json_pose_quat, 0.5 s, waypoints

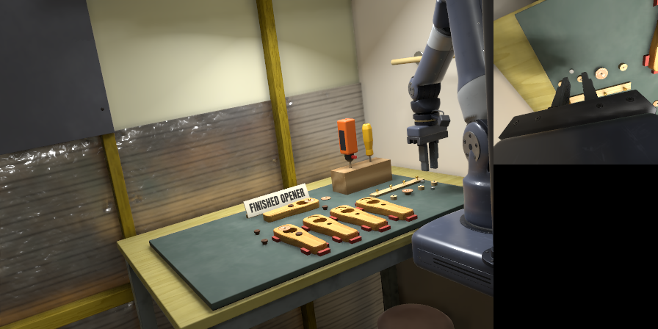R 372 -138 94, 0 1 -100, 0 100 1, 25. Base. Camera -534 847 437, 89 -41 -20, -44 -88 -15
{"arm": {"position": [0.372, -0.138, 0.094], "rotation": [0.001, 0.002, -1.000, -0.005], "gripper": 0.025}, "base": [0.000, 0.000, 0.000]}

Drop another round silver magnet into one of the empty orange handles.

{"arm": {"position": [0.376, -0.152, 0.061], "rotation": [0.001, 0.006, -1.000, 0.000]}}
